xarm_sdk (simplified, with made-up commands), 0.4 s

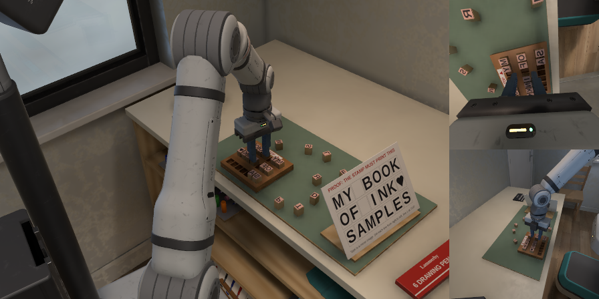R 449 355 71, 0 0 -100, -100 0 0, 30. Camera -80 -481 876, 36 70 -62, 86 -51 -8
arm.set_servo_cartesian([448.7, 354.7, 71.5, 179.7, -0.1, -89.8])
arm.set_gripper_position(231)

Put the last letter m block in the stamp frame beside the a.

arm.set_servo_cartesian([532.1, 399.5, 62.2, 179.9, -0.1, -108.2])
